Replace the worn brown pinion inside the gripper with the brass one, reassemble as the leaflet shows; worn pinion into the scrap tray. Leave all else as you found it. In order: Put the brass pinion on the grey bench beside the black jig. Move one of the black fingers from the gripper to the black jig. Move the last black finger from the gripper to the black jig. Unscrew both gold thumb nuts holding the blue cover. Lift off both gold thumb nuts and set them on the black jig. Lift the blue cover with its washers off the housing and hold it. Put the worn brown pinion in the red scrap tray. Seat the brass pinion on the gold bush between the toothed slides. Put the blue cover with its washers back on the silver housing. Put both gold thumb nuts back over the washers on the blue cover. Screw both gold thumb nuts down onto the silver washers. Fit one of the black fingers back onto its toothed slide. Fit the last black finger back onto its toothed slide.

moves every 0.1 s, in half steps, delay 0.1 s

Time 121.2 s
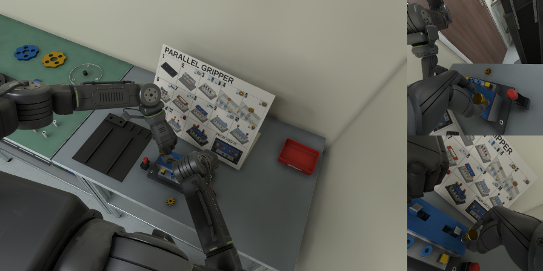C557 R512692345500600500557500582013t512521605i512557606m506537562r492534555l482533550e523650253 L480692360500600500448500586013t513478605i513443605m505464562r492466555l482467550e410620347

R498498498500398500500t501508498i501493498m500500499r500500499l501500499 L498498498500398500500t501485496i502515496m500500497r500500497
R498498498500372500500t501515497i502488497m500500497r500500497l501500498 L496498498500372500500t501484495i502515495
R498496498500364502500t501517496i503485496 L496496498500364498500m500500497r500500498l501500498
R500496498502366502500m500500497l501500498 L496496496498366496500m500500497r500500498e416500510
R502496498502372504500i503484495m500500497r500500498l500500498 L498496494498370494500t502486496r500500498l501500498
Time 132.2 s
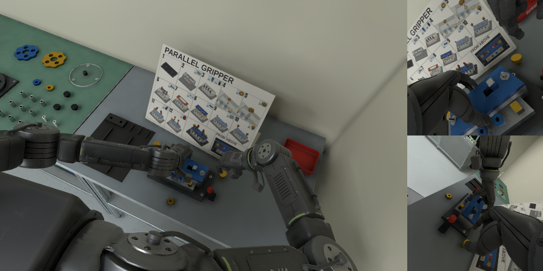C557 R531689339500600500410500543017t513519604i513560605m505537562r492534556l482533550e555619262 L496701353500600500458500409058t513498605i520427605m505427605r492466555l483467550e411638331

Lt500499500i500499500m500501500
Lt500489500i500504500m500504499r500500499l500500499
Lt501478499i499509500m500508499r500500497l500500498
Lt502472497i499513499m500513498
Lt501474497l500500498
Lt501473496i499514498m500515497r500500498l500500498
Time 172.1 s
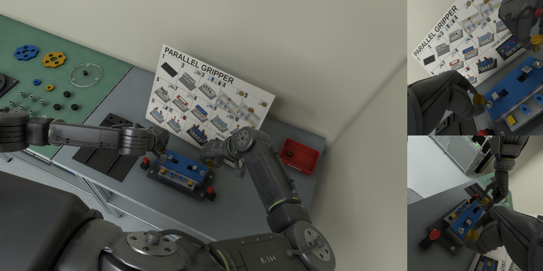C557 R517688346501600501404500528011t513523604i513556605m506538553r491535547l482535543e549625270 L479689360500600500457500410012t513478604i513445605m505462553r491465547l482465543e393635340

R476506493498462500500e491494538
hold
hold
R496500498
hold
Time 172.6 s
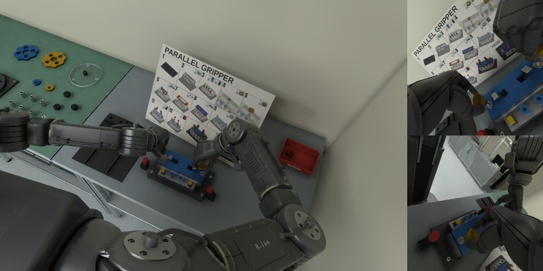C557 R512688345500600500400500502011t513523604i513556605m506538553r491535547l482535543e548625277 L479689360500600500457500410012t513478604i513445605m505462553r491465547l482465543e393635340

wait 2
L498500498
R500502496 L500502498
R500504496 L500506496
R500508496 L500508498
R498508498 L498510498
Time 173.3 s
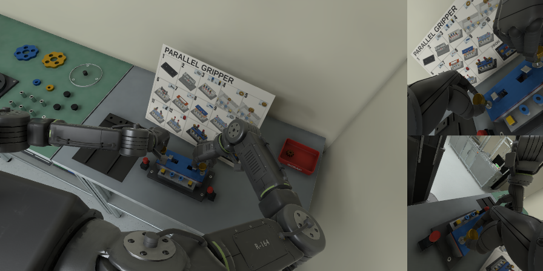C557 R512689344500600500400500502011t513523604i513556605m506538553r491535547l482535543e547625277 L480689360500600500457500410012t513478604i513445605m505462553r491465547l482465543e394636339

R498510498 L498510498
R498510498 L496510498
R498510498 L498510498
L498508498
hold
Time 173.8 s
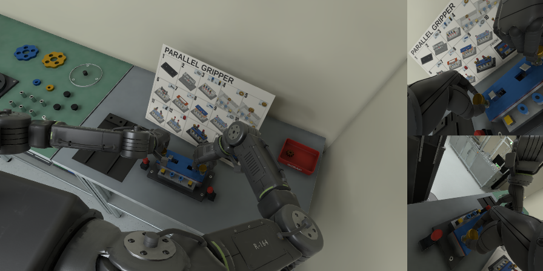C557 R512691344500600500400500502011t513523604i513556605m506538553r491535547l482535543e547626277 L480691360500600500457500410012t513478604i513445605m505462553r491465547l482465543e394636339

hold
hold
R498500498502526500500 L498500498500526498500
R498500498502556500500 L498500498500556500500e469472529
R498500498502592498500 L498500498500592500500
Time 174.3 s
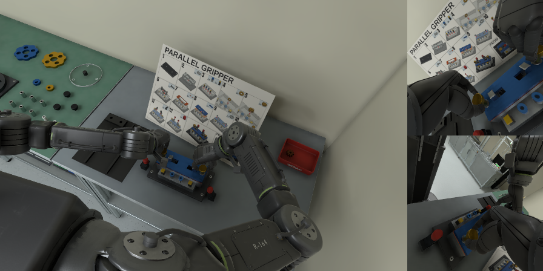C557 R512692344500600500400500508011t513523604i513556605m506538553r491535547l482535543e548626275 L480692360500600500452500412012t512478604i513445605m505462553r491465547l482465543e392635340

R498500498500618500500 L498500498500618500500
R500500498500632500500 L498500496500632500500e476410569
R500500498502636502500 L498500496498636498500
R498500498504626502500 L496500498498626498500
R498500498506614502500 L498498504500612498500t505487497r500499499
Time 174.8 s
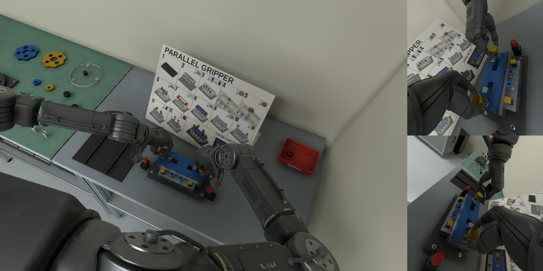C557 R512692344502600498429503571011t512524604i513556605m506538553r491535547l482535543e551625263 L480692359498600500406498466011t510477604i512444605m505462553r491465547l482465543e388623350

R500500498506608502500 L498498508502602498500
R500500498504616500500 L500498506502610498500
R502500498502630500500 L500498502498626498500
R502500498502640498500t503512497r500501500 L500500498496638498500
R504500498502638498500t502509498i501488497 L500500496494636496500t498490497i502511497
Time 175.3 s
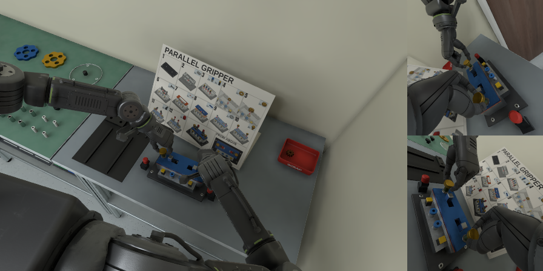C557 R512692344499600499499501600010t512525604i513557605m506538553r491535547l482535543e542636253 L480692360497600503409497541011t517477604i512444605m505462553r491464547l482465543e397615353

R502500496502598498500t500503499i500496499r499500500 L498498494494594496500t498497499i500504499
R502500496500544498500t499500500i500501500r500499500 L498498494496540498500t499501500i500501500
R500500496500470498500t499499500e532480497 L498500496498468500500t499502500i500499500e468498511
R500500496500414498500t499499500i500502500 L498500496500414500500t499502500i500499500
R500500496500384498500t499498500i500502500 L496498498500384500500t499503500i500498500
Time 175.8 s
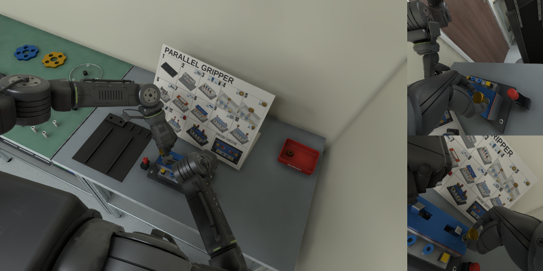C557 R512692345500600500551500586013t513522604i512559605m506538553r491535547l482535543e528647253 L480692360500600501442500581013t517478604i512442606m505462553r491464547l482465543e409618349

R498498496500376500500t499498500i500503500 L496496496498374498500t500503500i500497500e411466534
R498496498500382500500 L496494496498380496500i500498500
R502496498500392502500t500497500i500501500m500499504r500500503l500498502 L496496492496392494500t498502500m500501504r500500501l500501501e459464521
R504496498502400502500i500499500m500500505r500499503l500499502 L498496488496404494500m500502506r500502505l500502505e460504501
R504496498500402502500t501498500i500499500m500500505r500499506l500499505 L498496488496404494500t497501500m500501507r500501504l500501503e457554477
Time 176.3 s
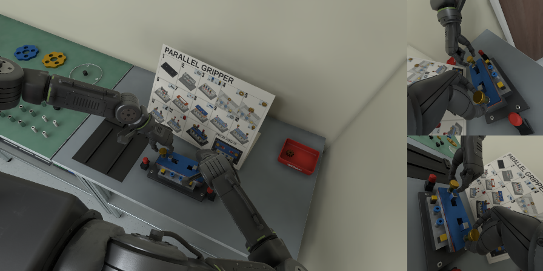C557 R511693344501600499475501597017t512520604i512562605m506537553r492535548l482535544e547631255 L479693361497600502401497516018t516481604i512439606m505463553r491464547l482465543e394611356

R504496500500388502500m500500505l501499504 L500496492498388496500m500500505r500502504e461590453
R502494502500372502500m500500504l500500503 L498494502502368496500m500499503r500502503l501501502e479606437
R498494504502358504500m500499504r500500502 L498494508504352496500m500500502l501501503
R494492504502360506500t500503500i500496500r500500502l500500502 L498494510506356496500t499497501i500505500m500500502r500500503l501501504e536582437
R494492502502390506500t500504500i500495500 L498494506504386496500t499496501i500506500r500499502l500500502e543554455
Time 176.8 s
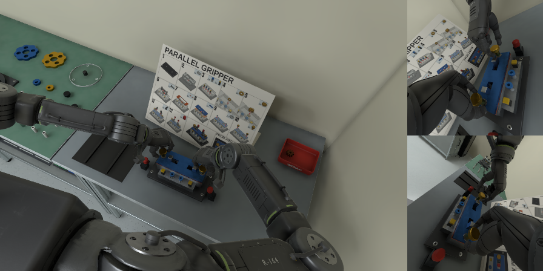C557 R513693344503600499414503552018t512518604i512561605m506537561r492534554l482533549e551623268 L480693359499600498417498444018t513482604i512439606m505464561r492467553l482467548e388626348

R496492502502440504500t500504500i500495500 L496496502504440498500t500495500i501506500
R496494500500520502500t500504500i500495500 L496498498502518500500t500494500i501507500
R496496498500588500500t500501500i500498500 L496500498502588502500t501495499i501505499e467452539
R496498498500632500500t500506499i501492498m500501499r500500499l501500499 L496500496502632502500t501490497i501510497m500500498r500500499l500500499
R496496498502644502500t502512497i502487496m500500497r500500497l501500498e510510408 L494500496500646500500t501484495i502515494m500500497r500500497l501500498e490390572
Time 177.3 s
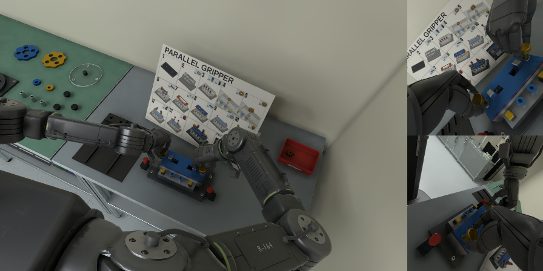C557 R512692345501600500404501527013t512521605i512557606m506536562r492534555l482533550e550624273 L480692360500600500437500423012t513479605i513444606m505464562r492466555l482467550e391630344

R496494500504628504500t502514496i502485495e490532416 L494498498500628498500i503517494
R496494500506608504500m500500497l500500498 L496496502498606496500m500500497l501500498
R498494498504592502500t503515496i502485496m500500497r500500498l500500498 L496496506500588498500i503517495m500500497r500500498l500500498
R498494498504586500500r500500498 L498496508502582498500t504487497r500500498
R498496498504594500500m500500497r500500498l501500498 L498496508502588498500t504491498i501511497m500500497r500500498l500500498
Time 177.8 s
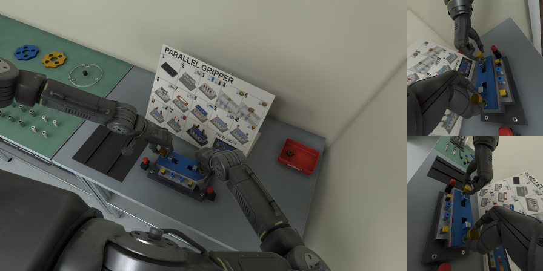C557 R512693345500600499454501589011t512522604i512555605m506536558r492534552l482533547e549628258 L479693359499600499400499497010t511477604i513444605m505464558r492467552l483467547e393610356

R498496500502606498500 L498496504500602498500t501489497i501513496r500500498
R498496500502622498500t503513496i503483494m500500497r500500498l500500498 L496496500498620498500t499487496i502516495m500500497r500500498l500499498
R500496500502640498500 L496498500496638498500t497486496r500499498
R500496498502628498500t501507498i501491497m500500499 L496496498496624496500t498493499i501510498m500500499r500500499
R498496498502584498500t500501500i499500500m500500501r500500501l501500501 L496496496494580496500t499500500i500501500m500500501r500500501l500501501
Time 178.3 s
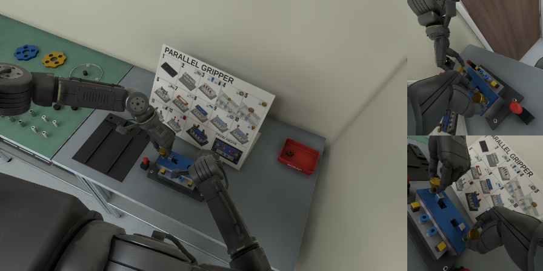C557 R512693345499600499524501597010t512523604i513556605m506536554r492533549l482533545e534643252 L480693361499600502422498562010t516476604i513443605m506463554r492466549l482467544e402616352

R498496498498516498500t499500500i500502500 L496496496496512496500t500502500i500500499
R498496498496442500500t500499500i500502500 L496498498496442498500t500502500i501499500e440500517
R498496498494396500500t500499500i500502500m500500501 L496498498494398496500t500503500i500499500m500500501
R498496498494382502500t500498500i500503500 L494498498494382494500t500503500i500498500e397480532
R500496498494386502500t500497500i500503500 L496496496496384492500
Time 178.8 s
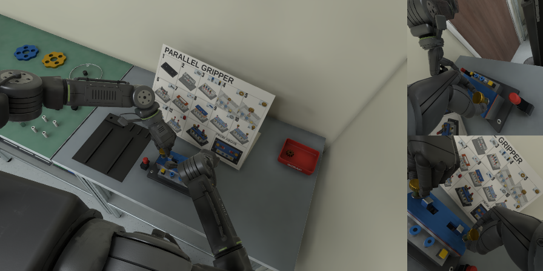C557 R512693345500600498532502595014t512521604i512559605m506536555r492533550l483533546e531645252 L480693361501600500427501568014t516479604i513441606m506464555r492467550l482467545e403617351

R502496498496400502500i500503500 L496496494496398492500e467426537
R502496498498418502500i500501500m500500503r500500502l500500501 L496496494496418492500t499501500m500500501r500500501l500500501e501418532
R502496498500436502500t501499500m500500505r500500503l500499502 L496496490494436494500t498501500m500500504r500500503e506446520
R502496498502446502500i500499500m499500505l500500501 L496496488494448496500t497501500m500500505l501500501e478508499
R500498498502450502500r500501503l500500501 L498496488496452496500m500500505r500499503l501500501
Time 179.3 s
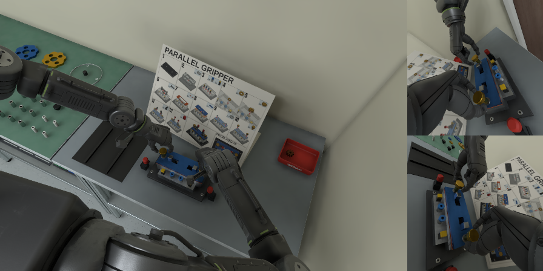C557 R512692345502600495467505594018t512518604i512562605m506536558r492533552l483533547e546632257 L479693361504600501400504508017t516481604i513440605m506464557r492467551l482468546e395605358

R498498500500452500500m500500502r500500502l500500501 L496496494500450498500r500500503l500500501
R496498500500448500500 L498496502502446498500t499500500r500500502l500500501
R498498498500422500500i500499500l500500501 L498498502502420502500l500500501
R500500498502390502500t500502500i500497500l500500502 L500498504500388504500t499498500i500502500m500500501r500500501l500500503e492606434
R500498498502364506500t500505500i500494500 L500498504498362504500t500495500i500505500
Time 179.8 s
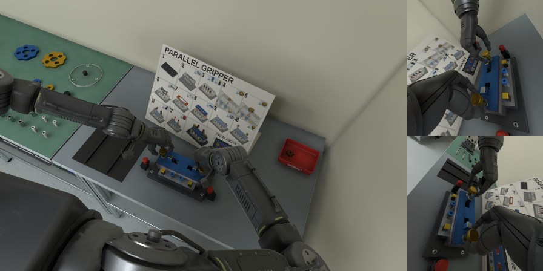C557 R512693344504600496435505576018t513518604i512561606m506536562r492533555l482533548e549628262 L479692359504600501404504473018t513482604i513440605m506464562r492466555l482468548e387619352

R498496500504356510500i500494500 L500496506498352504500t500495500e552588429
R496494500504386512500t500504500i500498500 L496496504498384502500t500496500i500503500
Rt500504500 L496498500500430502500t500499500
R496494500t500505499i501493498 L496498498t501492498i501507498m500500499r500500499l500499499
Rt500510497i502487496m500500498r499501498l500500498 Lt502487496i502513496m500500497r500500497l501500498
